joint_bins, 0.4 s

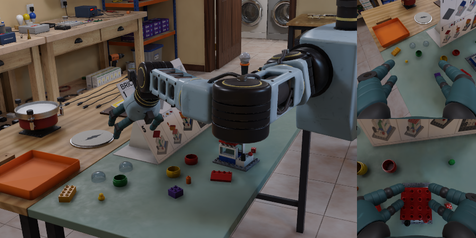R joints 62 35 -88 118 -146 83 -10, 457 -61 88, 50 4 -87, 9 -100 0, 38, tips 19 -27 111, 19 27 112, -19 30 114, -19 -32 115. L joints 78 110 -79 134 -93 44 -82, 441 358 259, 66 -22 -72, -32 -95 0, 85, tips 19 51 131, 19 -50 131, -19 -50 131, -19 50 131. Torso joints 704. Base. Camera -382 1065 669, 64 -68 -35, -74 -67 -4

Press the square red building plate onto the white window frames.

128 129 127 128 128 126 126 88 128 128 128 128 128 128 128 128 128 128 129 128 128 128 128 128 128 128 128 194 128 128 128 128 128 128 128 128 128 128 128 128 128 128 128 128
